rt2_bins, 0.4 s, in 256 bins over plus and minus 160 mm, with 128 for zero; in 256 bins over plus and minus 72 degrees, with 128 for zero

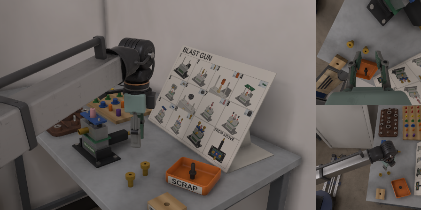R 908 342 105, 0 0 -100, 72 69 0, 39. Camera 447 -315 522, 58 72 -37, 78 -63 1

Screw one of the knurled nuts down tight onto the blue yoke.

0 130 119 105 128 128 138 152
